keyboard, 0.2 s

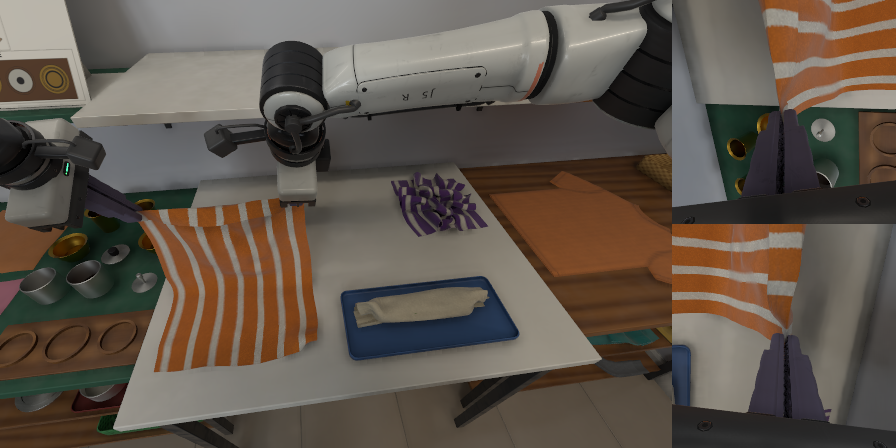R -72 327 396, -13 88 46, -9 -47 88, 2. L -349 329 355, -2 88 47, 14 47 -87, 3. Base. Head -10 45. Camera 1366, 0 71 71, 100 0 0

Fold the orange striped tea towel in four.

R> x2 L> x3
